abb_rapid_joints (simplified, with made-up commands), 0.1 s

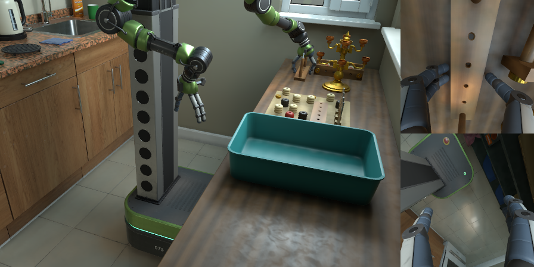R joints -5 -44 120 20 -108 31, 118 -182 804, 5 -1 -100, 90 -44 4, 126, tips 0 -75 146, 12 74 147, -12 74 147. L joints 56 35 35 42 -53 103, 462 678 779, 0 0 -100, 100 0 0, 67, tips 0 43 146, 12 -41 147, -12 -41 147. Torso joints 703. Base. Camera 599 -1356 1376, -30 83 -46, 93 36 3
T_ROB_R: MoveAbsJ [-5.0,-43.8,119.9,19.8,-108.0,31.3], v10, fine, tool0;
T_ROB_R: g_MoveTo 126.1;
T_ROB_R: Set_thumb [0.0,-74.9,145.6];
T_ROB_R: Set_index [11.5,73.7,146.7];
T_ROB_R: Set_middle [-11.5,73.7,146.7];
T_ROB_L: MoveAbsJ [55.8,34.8,34.5,42.1,-52.5,103.0], v10, fine, tool0;
T_ROB_L: g_MoveTo 66.7;
T_ROB_L: Set_thumb [0.0,42.6,145.7];
T_ROB_L: Set_index [11.5,-41.3,146.9];
T_ROB_L: Set_middle [-11.5,-41.3,146.9];
Set_torso [703.4];
Set_base [0.0,0.0,0.0];

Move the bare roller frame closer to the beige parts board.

T_ROB_R: MoveAbsJ [-5.1,-43.8,119.9,19.8,-108.0,31.3], v10, fine, tool0;
T_ROB_L: MoveAbsJ [55.7,34.9,34.3,42.2,-52.4,102.9], v10, fine, tool0;
T_ROB_L: g_MoveTo 58.2;
T_ROB_L: Set_thumb [0.0,37.7,145.7];
T_ROB_L: Set_index [11.5,-36.4,146.9];
T_ROB_L: Set_middle [-11.5,-36.4,146.9];
